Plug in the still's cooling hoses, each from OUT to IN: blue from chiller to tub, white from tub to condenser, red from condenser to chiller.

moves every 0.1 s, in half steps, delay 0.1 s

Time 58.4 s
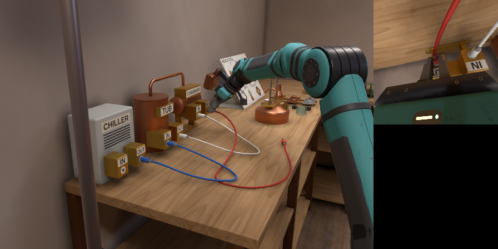C517 R524590593443577529454500411014

hold
hold
R501496497
R501496497500500500518
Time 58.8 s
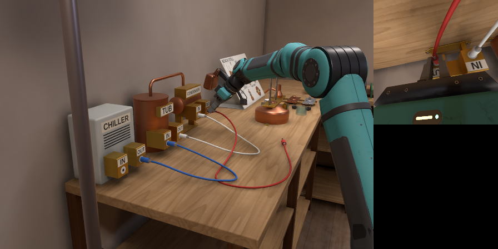C517 R524590593443577529454500411014

hold
hold
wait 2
R509486495
R520472490501502502500
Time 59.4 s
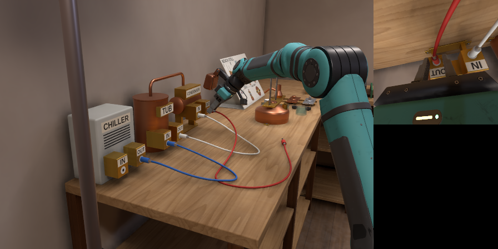C517 R524590593443577529454500411032

R544460475501512502500
R567456456501526502500
R587468437500540500500
R597486425502548499500
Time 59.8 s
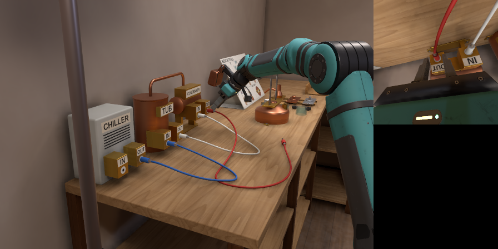C517 R530585590445577533449499414032

R602504419502552499500
R602512417502554499500
R604512415500554500500
R604512416500554500500
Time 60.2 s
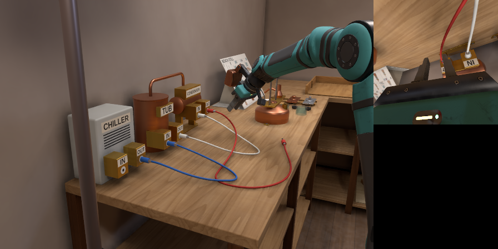C517 R547584576457576548425500434032

R605512416500554500500
R605512415501554498500
R605512414501554498500
R606512412501554498500
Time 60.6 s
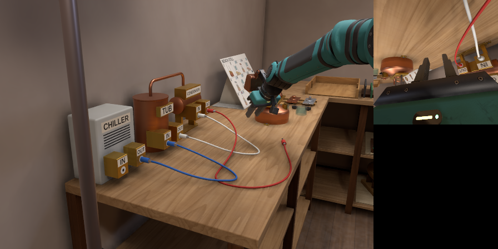C517 R565587562475576560408499462032

R603512413499552497500
R601510417499550498500
R583508432500542498500
R562506448500532500500
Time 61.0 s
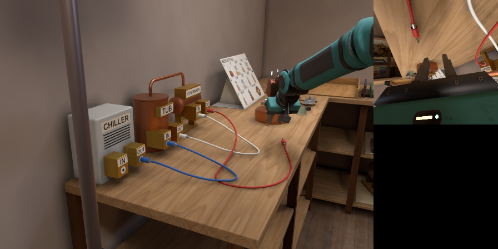C517 R583589546495576565400500493032

R538504470500520500500
R520500485
hold
hold
